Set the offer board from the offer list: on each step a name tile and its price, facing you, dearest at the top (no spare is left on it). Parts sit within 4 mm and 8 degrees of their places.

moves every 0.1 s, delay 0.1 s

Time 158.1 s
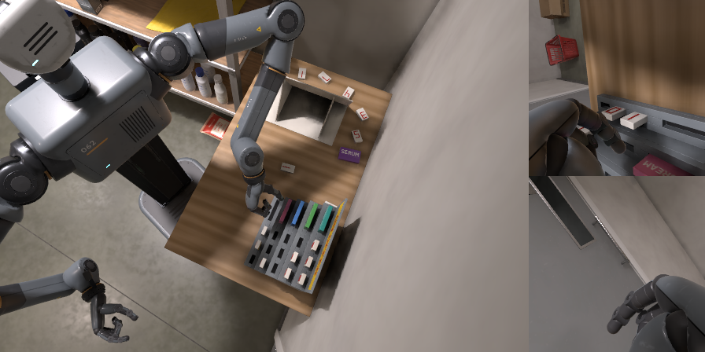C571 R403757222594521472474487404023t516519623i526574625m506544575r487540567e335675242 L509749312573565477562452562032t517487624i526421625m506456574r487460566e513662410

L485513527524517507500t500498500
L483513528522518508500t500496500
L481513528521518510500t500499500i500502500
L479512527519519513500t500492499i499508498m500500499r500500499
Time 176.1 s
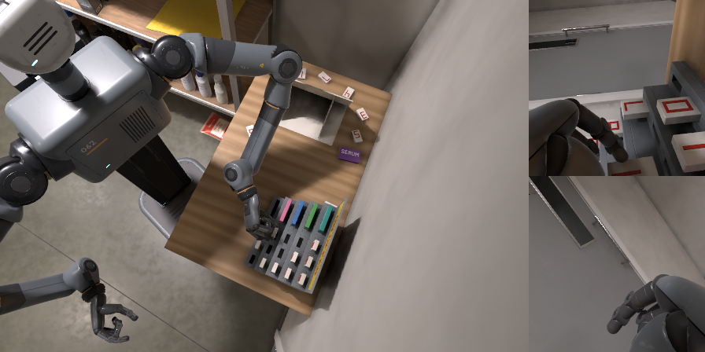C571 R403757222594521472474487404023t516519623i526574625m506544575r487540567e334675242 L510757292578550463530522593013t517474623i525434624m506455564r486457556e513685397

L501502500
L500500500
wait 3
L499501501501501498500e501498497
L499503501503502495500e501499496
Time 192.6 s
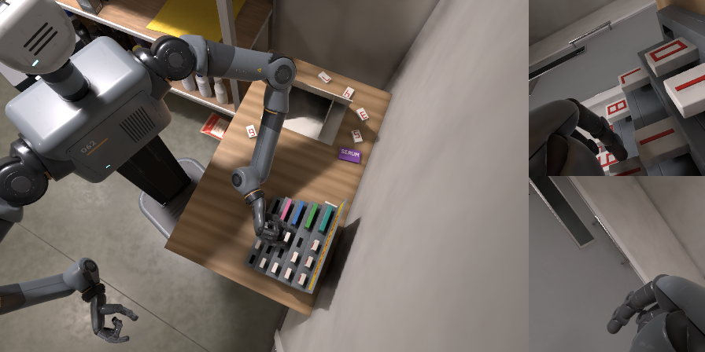C571 R403757222594521472474487404023t516519623i526574625m506544575r487540567e334675242 L518752289589516458539518590017t517476623i526431625m506455563r486457557e510694398

L483478512509505499500m500500506r500501505
L487477515515509497500t500507500i501493500m500500506r500501505
L493479518520513495500t500512500i501489500m500500506r500501505
L500481521523516493500i501489500r500501505
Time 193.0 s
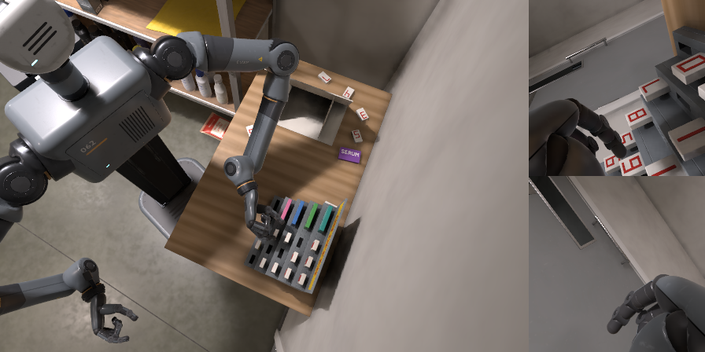C571 R403757222594521472474487404023t516519623i526574625m506544575r487540567e334675242 L511743293587521454546505589024t517481623i526426625m506455569r487459562e512685405

L505484524524518492500m500501504
L510488526524519491500
L515490527523520491500
L518494528522521490500
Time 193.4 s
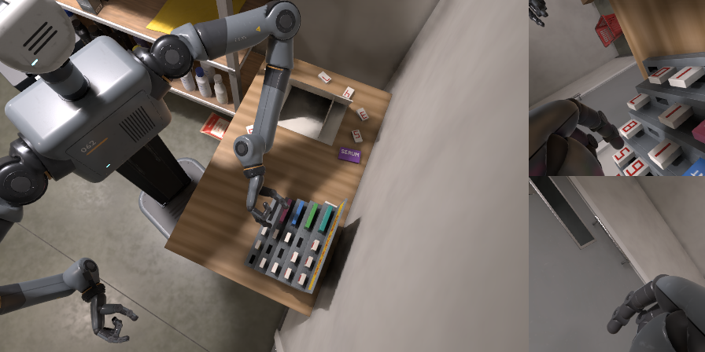C571 R403757222594521472474487404023t516519623i526574625m506544575r487540567e335675242 L513737303576529442565470570040t517492623i527415625m506456575r487460567e510664417

L520496528521521490500
L522497528521521490500
L525499529522521490500
L526500529522521490500
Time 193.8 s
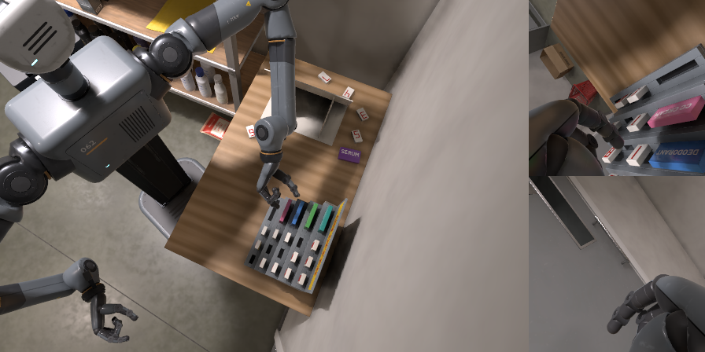C571 R403757222594521472474487404023t516519623i526574625m506544575r487540567e334675242 L520735314562539431574443534040t517492623i527415625m506457575r487460567e503652426

L527501529521520489500
L528502529521520490500
L528504529521521490500
L529505529522521491500
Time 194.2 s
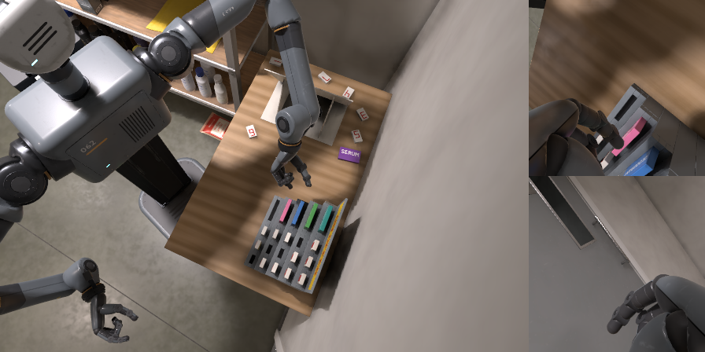C571 R403757222594521472474487404023t516519623i526574625m506544575r487540567e334675242 L529735326547552428568427492040t517492623i527415625m506457575r487460567e501649428

L530506528522520491500
L530507527522519491500
L530509526523518491500e510500486
L530510526523518492500
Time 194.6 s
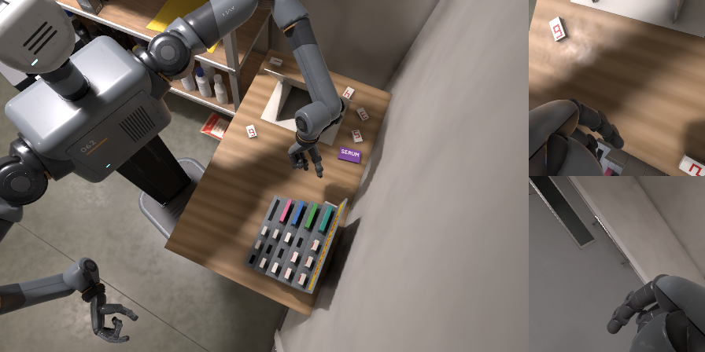C571 R403757222594521472474487404023t516519623i526574625m506544575r487540567e334675242 L540738339533568435549429450040t517492623i527415625m506457575r487460567e503649425

L531512526524518492500
L532515526524517492500
L533517525523515492500
L533521525524514492500
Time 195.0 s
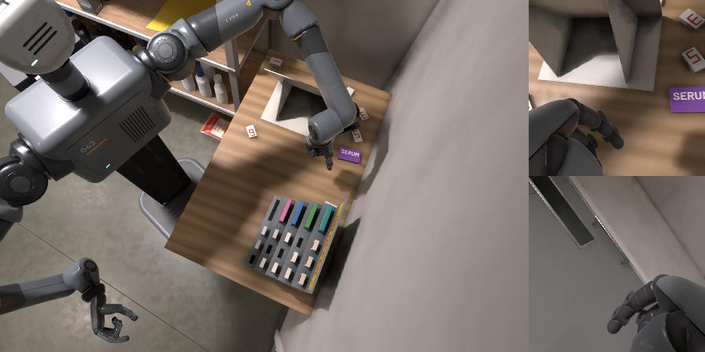C571 R403757222594521472474487404023t516519623i526574625m506544575r487540567e334675242 L552744350527584452524446419040t517492623i527415625m506457575r487460567e508650418

L533525525523513491500
L532527523521512491500
L530529521519509492500
L527530517515507492500
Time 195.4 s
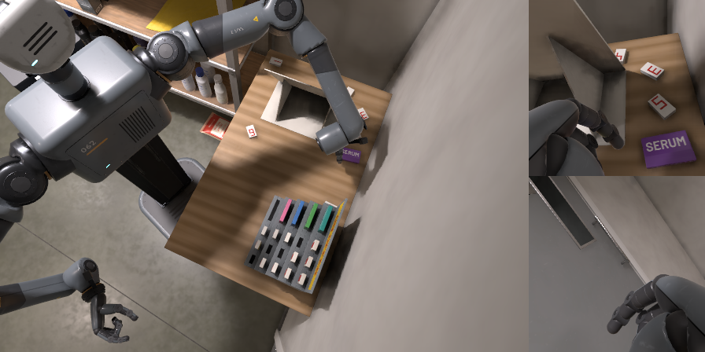C571 R403757222593522472474487404023t516519623i526574625m506544575r487540567e334675242 L566754361529593476502474403040t517492623i527415625m506457575r487460567e513656409

L524530514512505492500
L520527510508504493500
L515525508505503494500e504516482
L511521505
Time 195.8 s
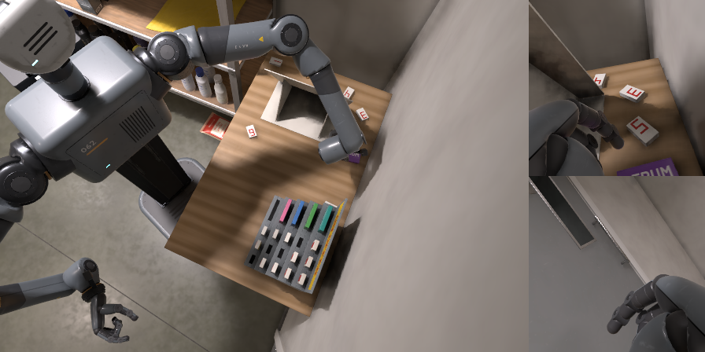C571 R403757222593522472474487404023t516519623i526574625m506544575r487540567e334675242 L576766368536593490492492401040t517492623i527415625m506457575r487460567e516664400

L507516502501501497500
L503510501
hold
L500500500
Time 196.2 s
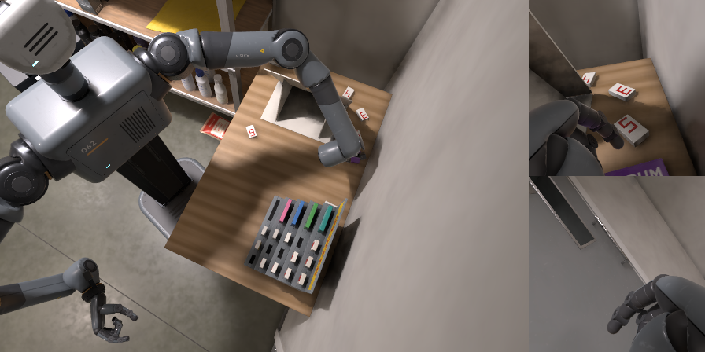C571 R403757222594521472474487404023t516519623i526574625m506544575r487540567e334675242 L580773370540591491490495401040t517492623i527415625m506457575r487460567e516669395

hold
L500501500
L502508499500499500500
L503515499
L504517499
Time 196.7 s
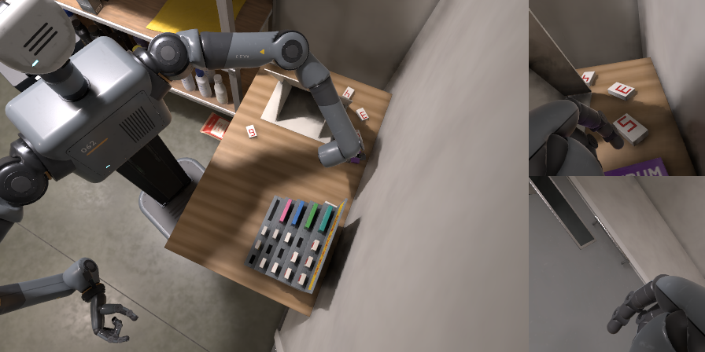C571 R403757222594521472474487404023t516519623i526574625m506544575r487540567e334675242 L580775369540591491490495401040t517492623i527415625m506457575r487460567e516670394

L503514499
L502510500
L501505500500500500500t500496500i500504500
L500503500t500491500i499509500
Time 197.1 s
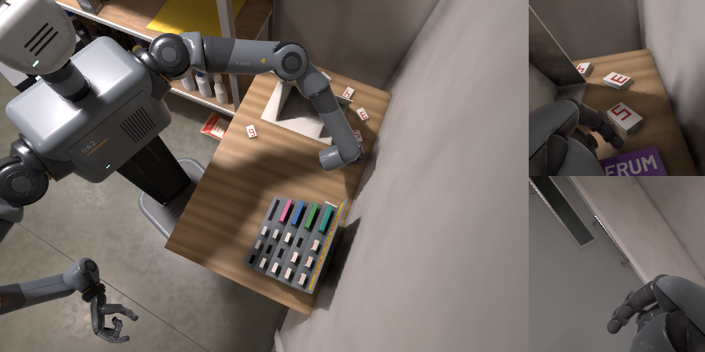C571 R403757222594522472474487404023t516519623i526574625m506544575r487540567e334675242 L582781369540591492491495401040t517492623i527415625m506457575r487460567e516675391

Lt500498500i500503500
Lt500492500i500507500m500500498r500500499
Lt500486499i499512499m500500497r500500497
L500498501t501481498i499517498
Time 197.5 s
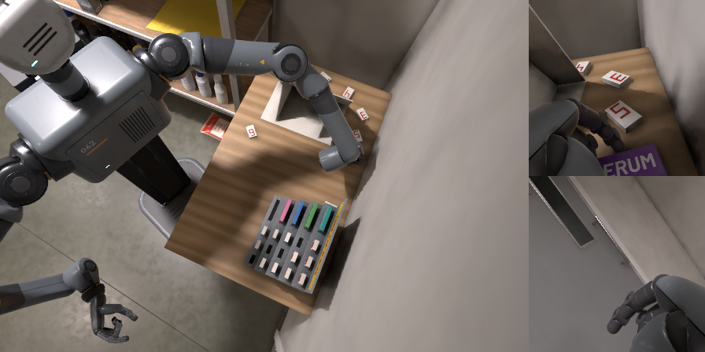C571 R403757222594521472474487404023t516519623i526574625m506544575r487540567e334675242 L581781369540591491491495401033t518488623i526421625m506457575r487460567e516675391

L500494501t500481497i499515497m500500497r500500497
L501488500t502480497i499518496m500500497r500500497
L500484499m500500497r500500497
L500488499m500500497r500500497
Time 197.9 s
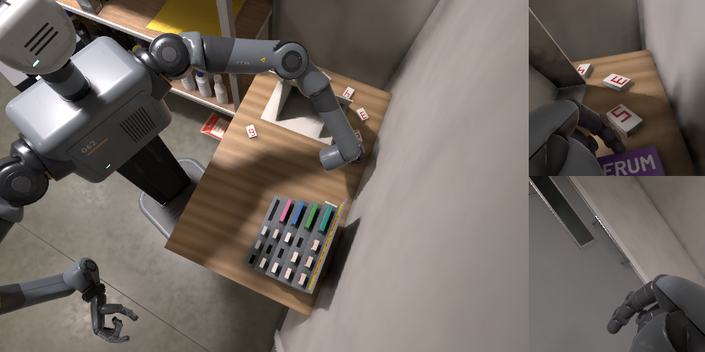C571 R403757222594521472474487404023t516519623i526574625m506544575r487540567e334675242 L582779369540591492491495401027t515484623i526424625m506456571r487460563e516673392

L499495500t504481497m500500497r500500497
hold
Lm500500497r500499497
L499499500
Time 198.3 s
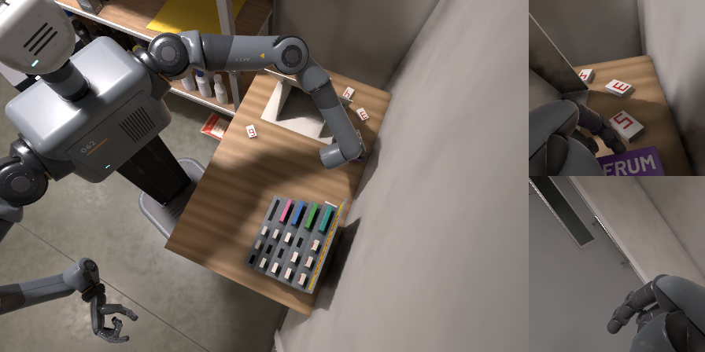C571 R403757222594521472474487404023t516519623i526574625m506544575r487540567e334675242 L581776369540591492491495401027t516484624i526424625m506456567r487460559e516671393

L491495497500503499500
L481491494500506498500t504481497m500499498r500499499
L471491491501508498500
L463492490501510498500
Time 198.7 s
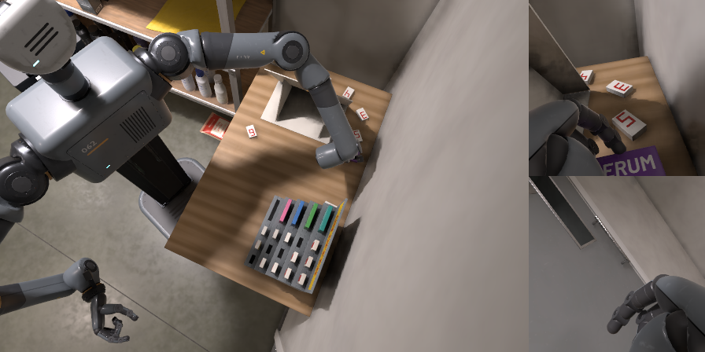C571 R403757222594521472474487404023t516519623i526574625m506544575r487540567e334675242 L578774368541591490486495401028t516484624i526424625m506456565r487458557e516668395

L456492486501512497500
L451493485501513497500
L447494484500514497500
L447494484500515497500e500491498
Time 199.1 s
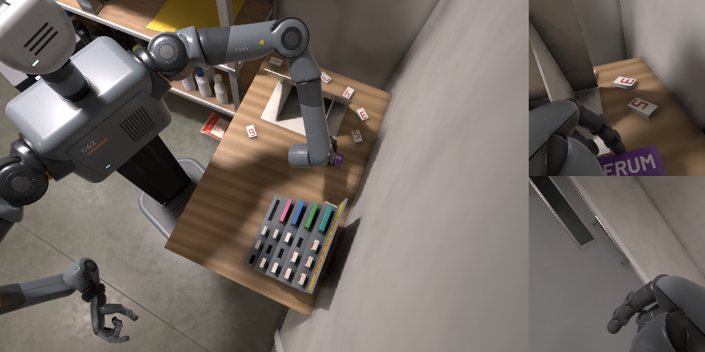C571 R403757222594521472474487404023t516519623i526574625m506544575r487540567e334675242 L559771362542589484469498405028t516484624i526424625m506455564r487458557e516663399

L447494483500517497500e501495495
L448496484499518497500
L449502490500516499500
L451508495501513501500
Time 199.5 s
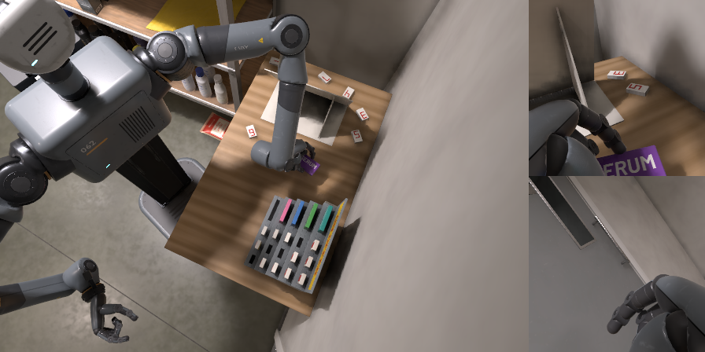C571 R403757222594521472474487404023t516519623i526574625m506544575r487540567e334675242 L536768355541587473446499416028t516484624i526424625m506455564r487458557e516661399

L455511500502510502500
L460513504502507504500
L466514506502505505500
L472514506502504504500
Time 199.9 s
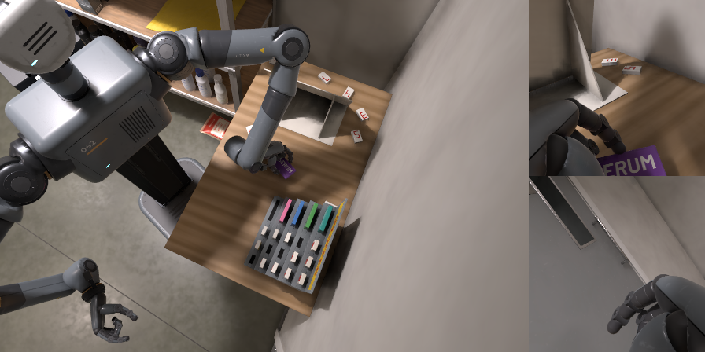C571 R403757222594521472474487404023t516519623i526574625m506544575r487540567e334675242 L517773354534589469434499425028t516484624i526424625m506455564r487458557e517666395

L480515506502503504500t504481497i498519496r500499500
L487515504
L494513502
L498510501
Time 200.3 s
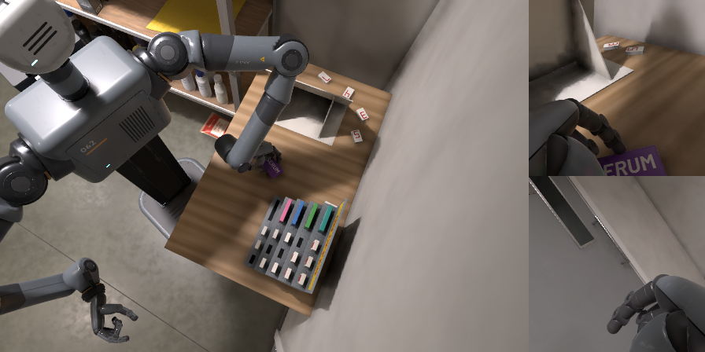C571 R403757222594521472474487404023t516519623i526574625m506544575r487540567e334675242 L507779356528591470431497428028t517484624i526424625m506455564r486457556e517672392

L500505500500500501500
hold
hold
Lt502485498i498514497
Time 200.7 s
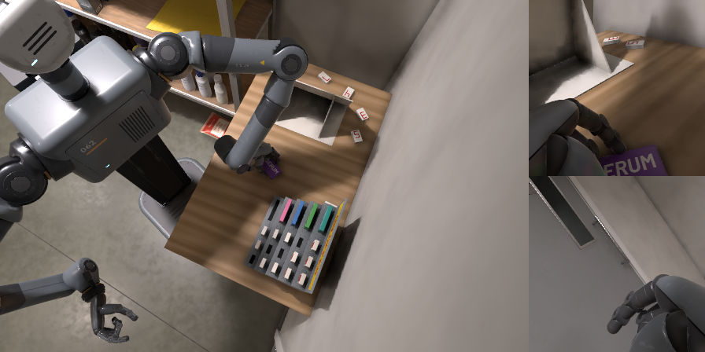C571 R403757222594521472474487404023t516519623i526574625m506544575r487540567e334675242 L507782357527591470431497428028t518484624i526424625m506455564r486457557e516673391

L500500499t501495499i500505499
Lt500501500i500499500
L500499499t500501500i500499500
L500498499t500502500i500498500
L500496500t500502500i500498500
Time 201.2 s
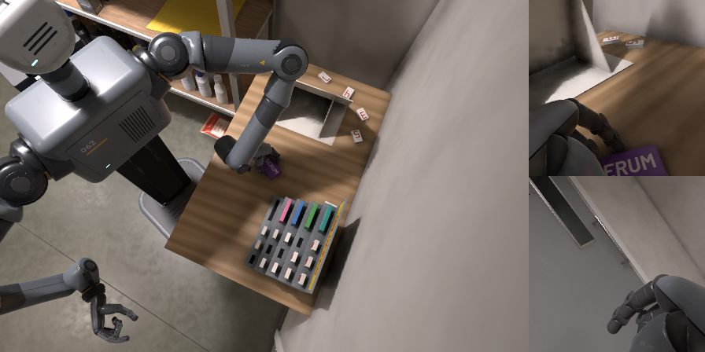C571 R403757222594521472474487404023t516519623i526574625m506544575r487540567e334675242 L507781356527591470431497428031t518486624i526422625m506455564r486457557e516673391

L499490501t500505500i500495500m500500502r500501502
L498484503500499501500m500501506r500501505
L498481504499494504500m500500506r500501505
L499481504498489508500t499501500m500500506r500501505e499478516
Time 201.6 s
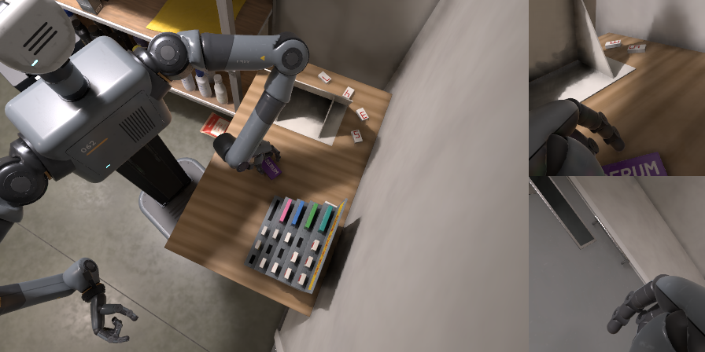C571 R403757222594521472474487404023t516519623i526574625m506544575r487540567e334675242 L506776357526592470432496427037t517490624i527418625m506456567r487458560e517670393

L500482505498484512500m500500506r500501505
L502483505498480514500t499502500i500497500r500501504
L503486505497477517500t500508500i501492500r500501503
L504489505497476518500t500513500i501487500m500500501
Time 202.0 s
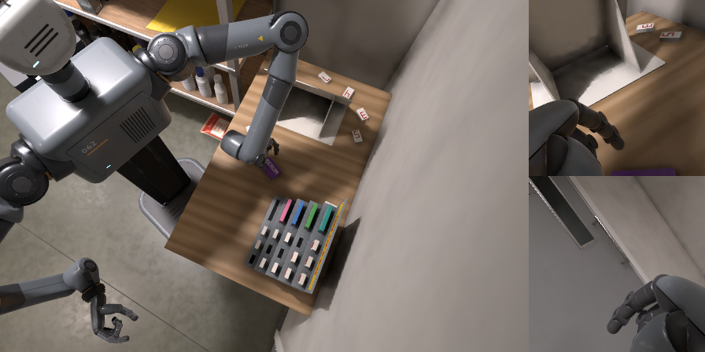C571 R403757222594521472474487404023t516519623i526574625m506544575r487540567e334675242 L506769359517595472455483413040t517492624i527416625m506456574r487459565e515661402

L505492505498475519500t500514500i501486500
L505496504499475520500
L506499503500475520500
L506502502502475521500
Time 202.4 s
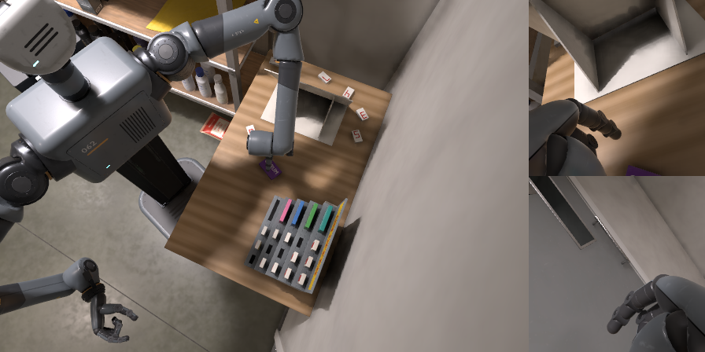C571 R403757222594521472474487404023t516519623i526574625m506544575r487540567e334675242 L507766361501596473496473404062t516507624i528400625m506456575r487460566e512656412

L507503502504475521500
L507504501505477520500
L507504499506479519500
L507502498506481519500
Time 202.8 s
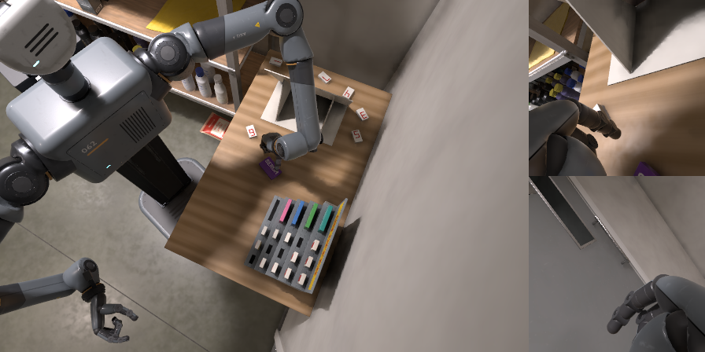C571 R403757222594521472474487404023t516519623i526574625m506544575r487540567e334675242 L509767361481595476536484408063t516507624i528400625m506456575r487460566e512659412

L507501496504483517500
L506501496503486514500
L504504495502488512500e504512488
L501508494500491510500
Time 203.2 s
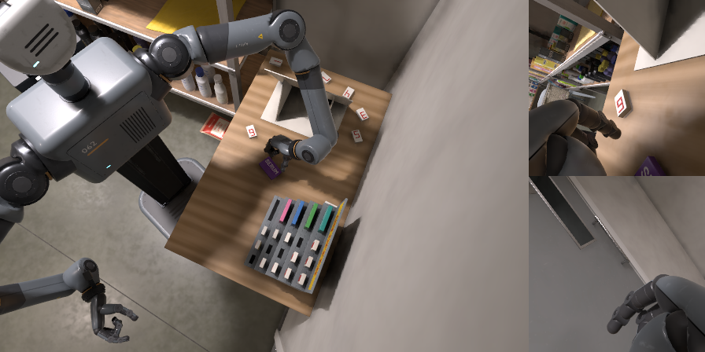C571 R403757222594522472474487404023t516519623i526574625m506544575r487540567e334675242 L512767360464590476559501419063t516507624i528400625m506456575r487460566e514665407

L499513496499494507500
L498514497
L499508498500499501500
hold
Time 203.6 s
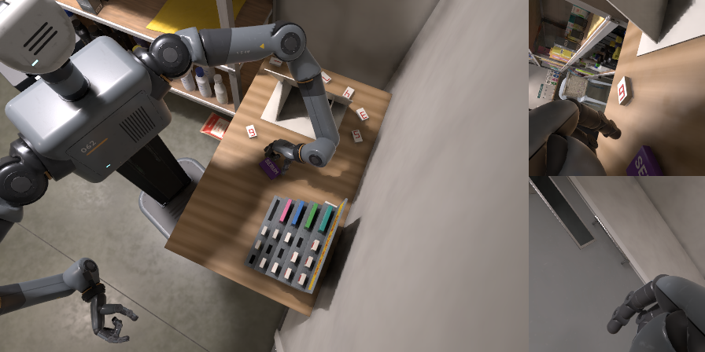C571 R403757222593522472474487404023t516519623i526574625m506544575r487540567e334675242 L511772358459587472564506424063t516507624i528400625m506456575r487460566e515671403

hold
hold
L497509498500498499500
L495517497500496499500
L495519497500497500500
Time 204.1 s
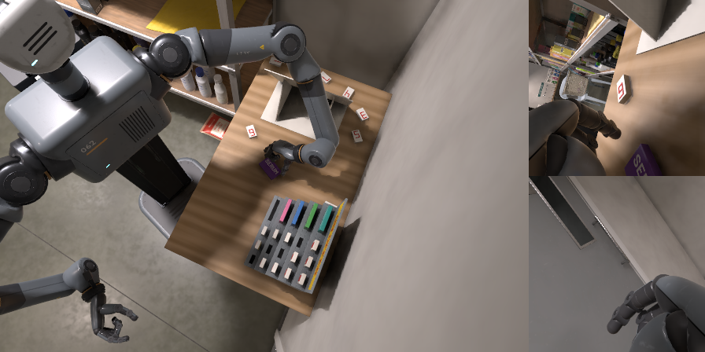C571 R403757222594521472474487404023t516519623i526574625m506544575r487540567e334675242 L511774357459587472566506425063t516507624i528400625m506456575r487460566e515672403

L497515497
L498510498
L499506499t501497500i500503500
Lt500492500i499508500
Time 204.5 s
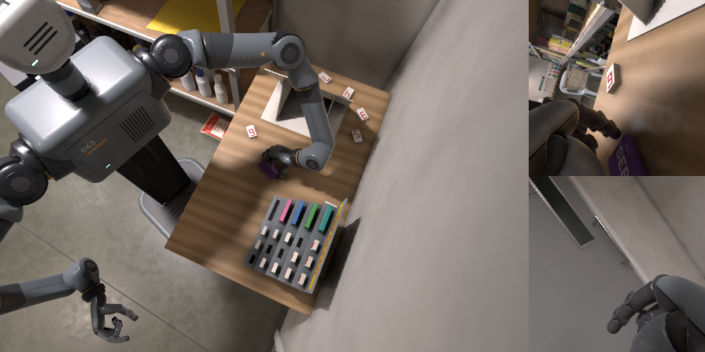C571 R403757222594521472474487404023t516519623i526574625m506544575r487540567e334675242 L509780356460587471567507427063t516507624i528400625m506456575r487460566e515677401

L500501500t500494501i499505501
Lt501493501i500505501m500500499
Lt501487501i499511501m500500497r500500497
L499498501t502480501i499518500
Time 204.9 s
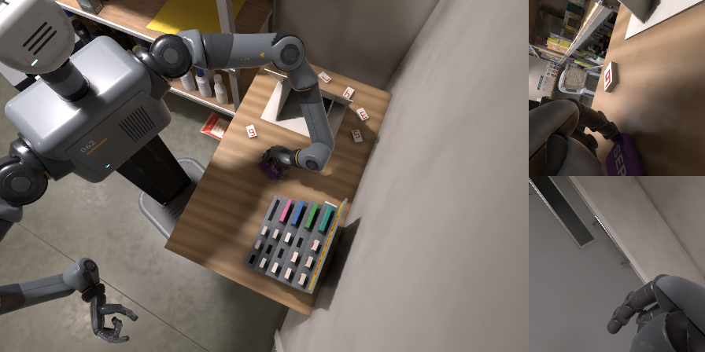C571 R403757222594521472474487404023t516519623i526574625m506544575r487540567e334675242 L509781356460587470568506427055t516503624i528406626m506456574r487460566e515677401

L499494501t502481501i499517500m500500497r500500497
L500488500i499517500m500500497r500500497
L500484500m500500497r500500497
L500489500m500500497
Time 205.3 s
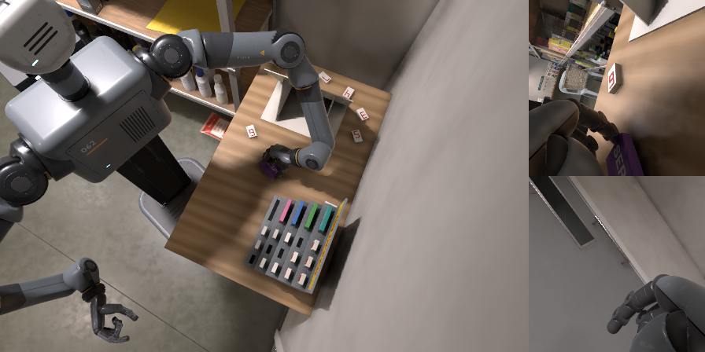C571 R403757222594521472474487404023t516519623i526574625m506544575r487540567e334675242 L509778356460587471568506426050t515499624i528409626m506456571r487460563e515675402

L499496500m500500497r500500497
hold
Lm500500497r500499497
L500499499
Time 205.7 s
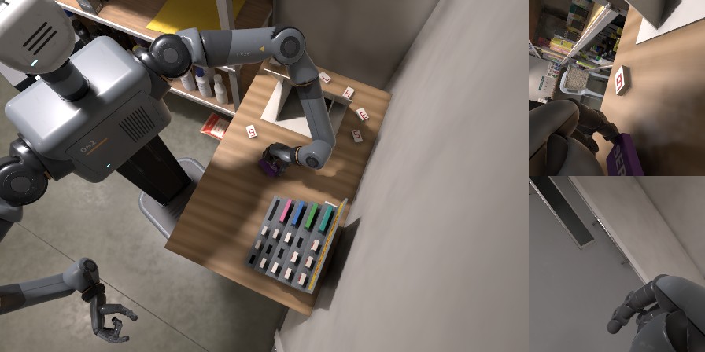C571 R403757222594521472474487404023t516519623i526574625m506544575r487540567e334675242 L509776356460587471568506427050t515499624i528409626m506456567r487460559e515673403

L497493494501502496500
L494487487503505491500m500499498r500499499
L491484480504507486500
L487485475506509483500
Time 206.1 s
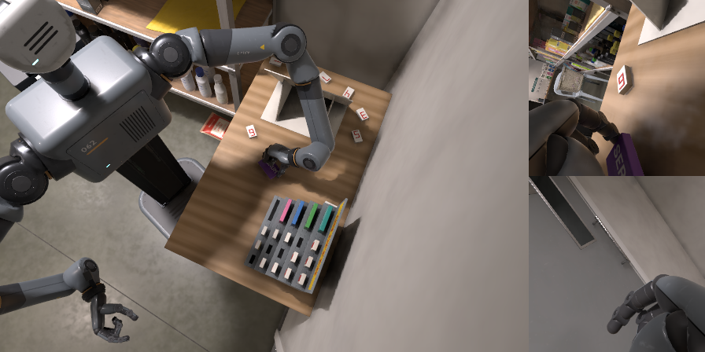C571 R403757222594521472474487404023t516519623i526574625m506544575r487540567e334675242 L508773353465590474565503424050t515499624i528409626m506456565r487459557e515671402

L484485469507511480500
L483484466507512477500e506484463
L483483466507513476500
L483483467507515475500
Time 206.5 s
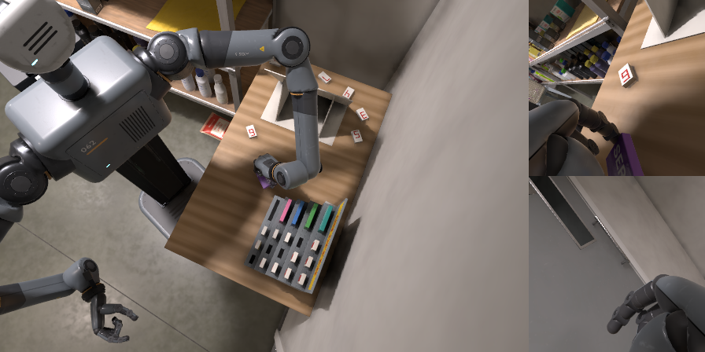C571 R403757222594521472474487404023t516519623i526574625m506544575r487540567e335675242 L503767341489598486553493415050t515499624i528409626m506455563r487458557e517664392

L484485470507516475500
L487486472506517475500
L490491477505518475500
L494496481505518474500
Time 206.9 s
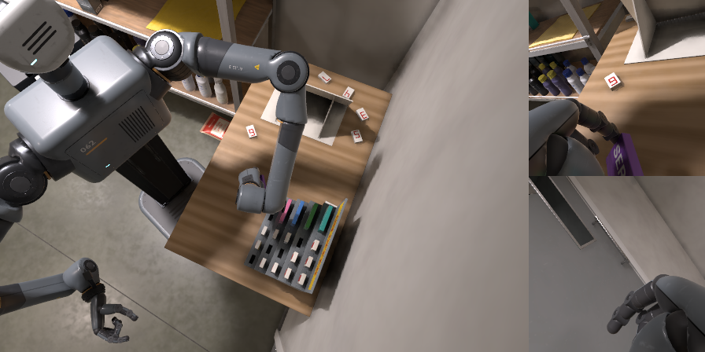C571 R403757222593521472474487404023t516519623i526574625m506544575r487540567e335675242 L497760328524597493527487405050t515499624i528409626m506455563r487458557e516660369

L499503486503518474500
L504509489502518475500
L509512491501516476500
L512512492499514478500
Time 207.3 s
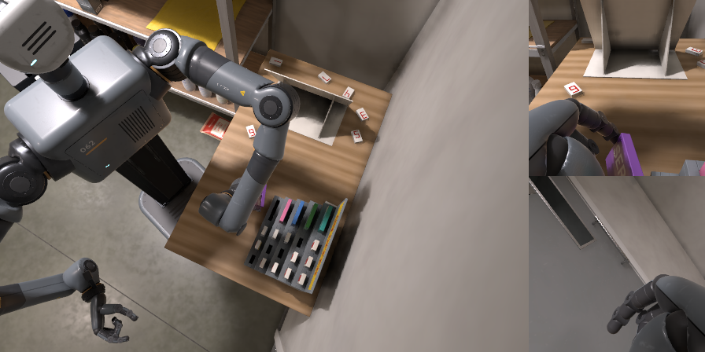C571 R403757222593521472474487404023t516519623i526574625m506544575r487540567e335675242 L497761321556582487495487401050t515499624i528409626m506455563r487458557e507661348

L512510493498512481500
L512510494498510483500
L512511495498508486500
L512512495498506489500
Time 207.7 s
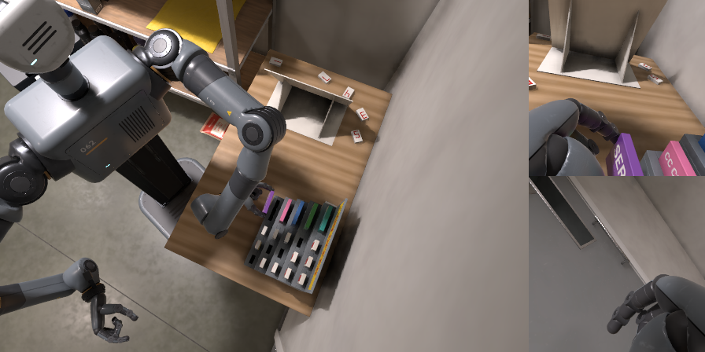C571 R403757222593522472474487404023t516519623i526574625m506544575r487540567e335675242 L503764317574562474474490404050t515499624i528409626m506455563r487458557e499667337

L510512496498503494500
L507512498499501497500
L504507499
L501502500
